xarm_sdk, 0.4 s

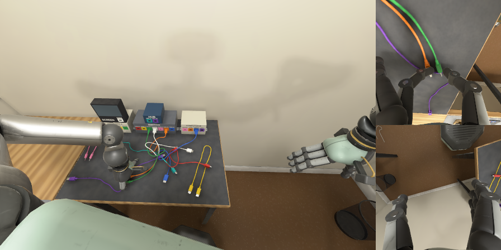R 424 -330 275, 0 0 -100, 0 100 0, 126, tips 0 -75 145, 23 74 147, 0 74 147, -23 74 147. L 300 358 32, -4 13 -99, -96 -27 0, 17, tips 0 19 145, 23 -102 129, 0 -16 146, -23 -102 129. Base. Camera 130 20 701, 64 17 -75, 25 -97 0
right.set_servo_cartesian([424.3, -330.3, 275.4, -180.0, -0.1, 180.0])
right.set_gripper_position(850)
right.move_thumb(0.0, -75.3, 145.1)
right.move_index(23.0, 73.7, 146.7)
right.move_middle(0.0, 73.7, 146.7)
right.move_ring(-23.0, 73.7, 146.7)
left.set_servo_cartesian([300.0, 357.5, 31.8, 179.8, 8.0, -74.5])
left.set_gripper_position(117)
left.move_thumb(0.0, 18.8, 144.7)
left.move_index(23.0, -102.3, 129.1)
left.move_middle(0.0, -16.3, 145.9)
left.move_ring(-23.0, -102.3, 129.1)
base.move(0.0, 0.0, 0.0)

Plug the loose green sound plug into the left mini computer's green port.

right.set_servo_cartesian([423.9, -330.2, 275.5, -179.9, -0.1, 180.0])
right.move_index(23.0, 73.6, 146.8)
right.move_middle(0.0, 73.6, 146.8)
right.move_ring(-23.0, 73.6, 146.8)
left.set_servo_cartesian([299.8, 359.6, 18.1, 179.8, 8.0, -75.0])
left.set_gripper_position(135)
left.move_thumb(0.0, 19.0, 144.7)
left.move_index(23.0, -102.0, 129.6)
left.move_middle(0.0, -18.3, 146.9)
left.move_ring(-23.0, -102.3, 129.0)
base.move(0.2, 0.0, 0.0)
